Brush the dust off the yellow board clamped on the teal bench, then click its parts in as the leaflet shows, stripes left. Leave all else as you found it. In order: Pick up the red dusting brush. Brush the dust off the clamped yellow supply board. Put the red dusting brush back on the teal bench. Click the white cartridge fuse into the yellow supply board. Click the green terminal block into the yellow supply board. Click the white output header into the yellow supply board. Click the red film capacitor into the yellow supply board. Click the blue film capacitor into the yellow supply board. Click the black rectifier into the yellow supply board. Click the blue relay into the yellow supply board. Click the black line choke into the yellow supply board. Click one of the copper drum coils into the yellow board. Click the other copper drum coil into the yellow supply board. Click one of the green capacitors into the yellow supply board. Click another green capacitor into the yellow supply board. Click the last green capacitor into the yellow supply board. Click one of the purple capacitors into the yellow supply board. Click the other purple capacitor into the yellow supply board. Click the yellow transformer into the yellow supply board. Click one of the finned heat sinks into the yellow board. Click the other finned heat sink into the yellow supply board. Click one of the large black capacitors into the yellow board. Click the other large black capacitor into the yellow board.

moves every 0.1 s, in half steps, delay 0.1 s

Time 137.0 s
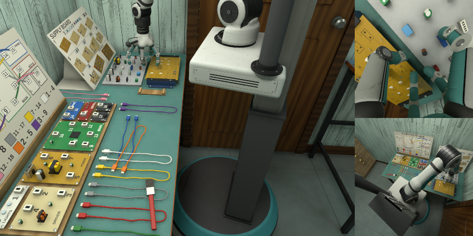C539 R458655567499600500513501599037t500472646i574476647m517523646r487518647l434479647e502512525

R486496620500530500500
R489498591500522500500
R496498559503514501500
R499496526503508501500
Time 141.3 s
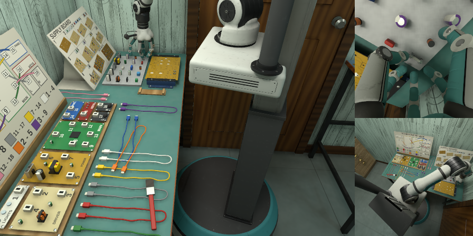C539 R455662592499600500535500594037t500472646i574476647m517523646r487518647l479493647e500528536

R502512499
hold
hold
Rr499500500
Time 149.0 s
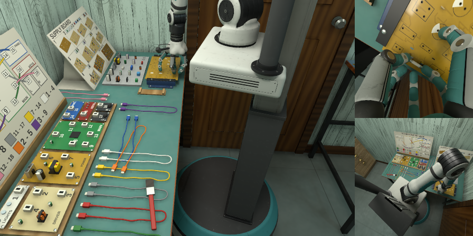C539 R499658544499600493537506593030t500477648i574476647m514518645r486518647l478493647e517499523

R502500499
hold
hold
Rt500490500m505506500
Rt500486498m505507499
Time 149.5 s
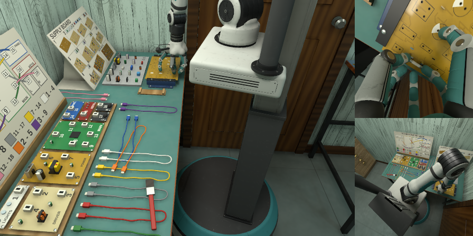C539 R499659544499600494537506593030t500476648i574476647m514518645r486518647l478493647e517499523

Rt500489496
Rt500496499m502504500
Rt500504501m500500501
Rt500506502m499499502
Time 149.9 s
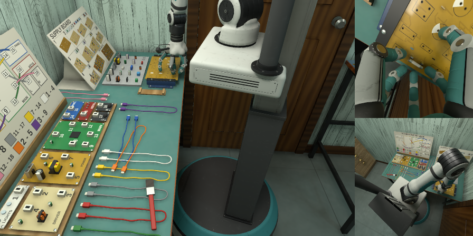C539 R499659544499600494537506593043t500465645i574476647m519525644r486518647l478493647e517499523

Rm498498502
Rt500503500
hold
hold
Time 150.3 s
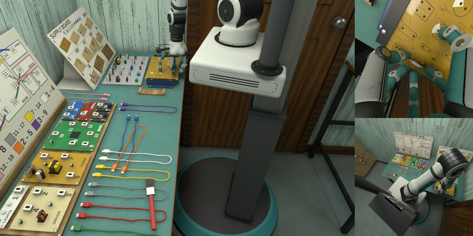C539 R499659544499600494537506593038t500471646i574476647m517523647r486518647l478493647e517499523

R501488502
R503478505
R504482519
R507492531
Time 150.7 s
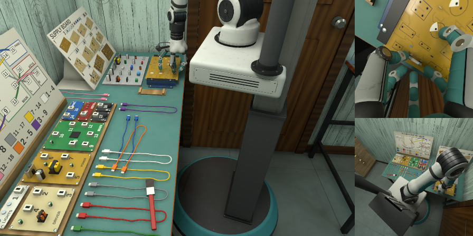C539 R499656546499600494537506593038t500471646i574476647m517523647r486518647l478493647e519497522

R507500531
R503504521
R501504509
hold
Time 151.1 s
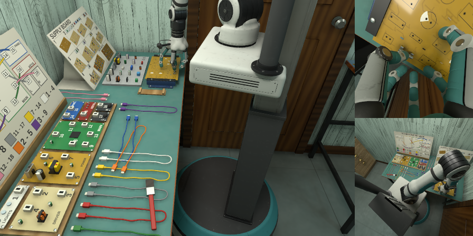C539 R500656551499600493537507593038t500471646i574476647m517523647r486518647l478493647e519499524

hold
R502502499t500501501
R502506499
R502508499
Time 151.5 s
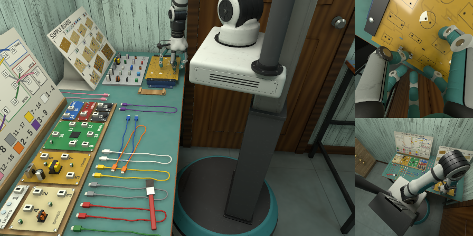C539 R500657551499600493537507593037t500472647i574476647m517523647r486518647l478493647e519499525

R502510499
R502512499
R502512499t500498499
hold
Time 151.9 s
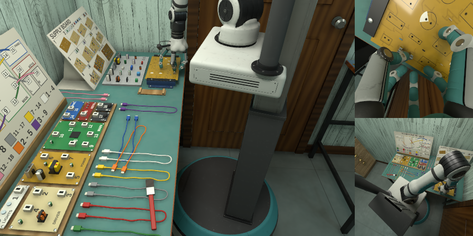C539 R500658551498600493537507593036t500473646i574476647m517523647r486518647l478493647e519500526

Rt500495501
R503502501t500495503
R503496501t500494504
R502496499t500494505
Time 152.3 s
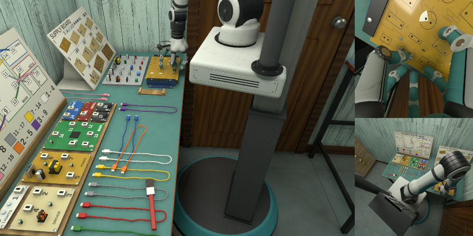C539 R500658551499600493537507593038t500470647i574476647m517523647r486518647l478493647e519500525

hold
Rt500498502
Rt500501500
R502500496t500502498
R502490496t500504495
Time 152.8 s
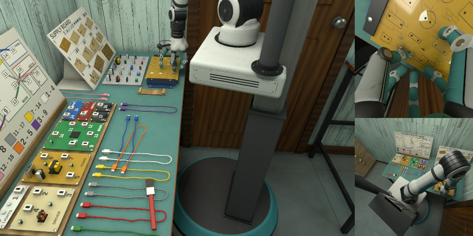C539 R500657551499600493537507593038t500470649i574476647m517523647r486518647l478493647e519499525

R502478499t500503495
R502472499t500500499
R502472499t500498502
hold
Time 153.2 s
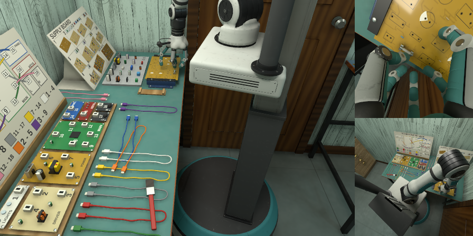C539 R500653551499600494537506593036t500473645i574476647m517523647r486518647l478493647e521496522

R500494500
hold
hold
R489500493500510500500t500501500i523492493m499498500r502498499l471490506
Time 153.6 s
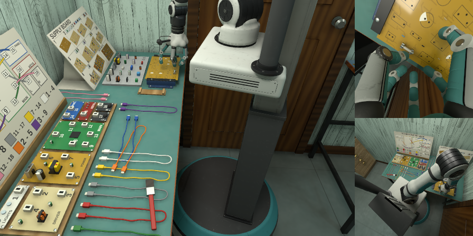C539 R500652551499600494537506593037t500472646i574476647m517523647r486518647l478493647e521495521

R470500485503522501500t500505500i539487482m497496500r503497499l411471484
R445502475503540501500t500508500i534489483m497496500l414472480
R425504466502554499500t500504500m497496500
R414506463503562498500t500505500m497496500
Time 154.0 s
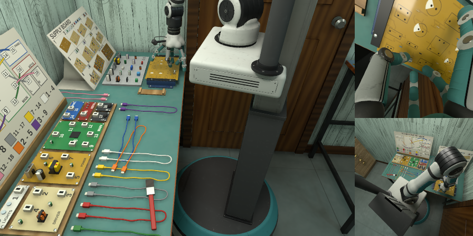C539 R491652547498600495557505582028t500477646i610464632m514519647r489516646l398467638e515496518

R412506462503566498500t500501500m499499500
R412506459503566501500t500508496i498501502m495494496r504494497l500499500
R413506461503564501500t500501500i501500500m498498499r500499500l499500499
R414504463502564499500t500504498i500500501m497496498r502497498l501500500
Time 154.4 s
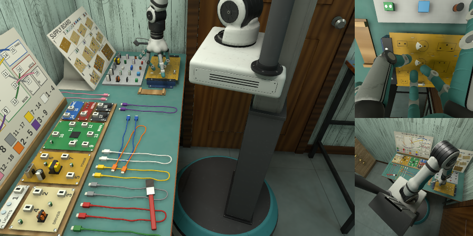C539 R471654539498600499589502546018t500483645i612464630m511515645r491513645l388463630e504499511

R416504462501564497500t500509495i496501504m495492496r505493496l503501502
R424504467502558499500t500498501i500500499m502502501r499502501l498499498
R446504476500542500500t500497502i501499499m502502501r498502501l496499496
R468500486500526500500t500502499i499500501m498499499r501499499l497499498
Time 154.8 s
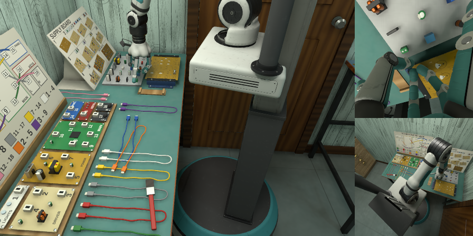C539 R454655531500600501600500504013t500485644i610464631m509512644r492511644l391465633e495503506

R487500494t500511494i494502505m493492495r506492495l502501502
Ri494502505m494492495l506502505
R503498501t500492505i501500499m504505504r496506504l500500499
Rt500489507i506498494m504507505l495498495
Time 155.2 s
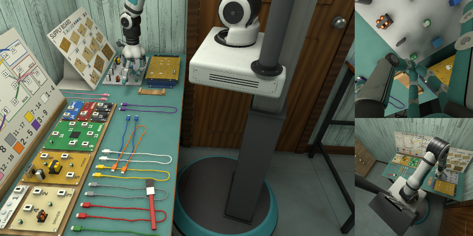C539 R451655530500600501600500496001t500493640i606465635m507507642r494506642l394465635e494504505

Ri506498495
hold
hold
R503514501
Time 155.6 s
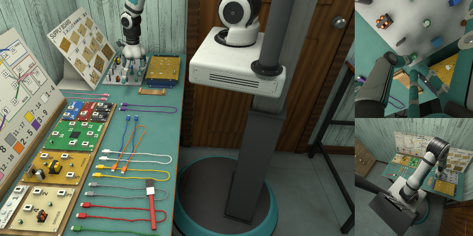C539 R451655530500600501600500497020t500482647i613463629m511514647r489514647l388463629e494504505

R503532501498502501500
R501538502
R500534500
R502520499
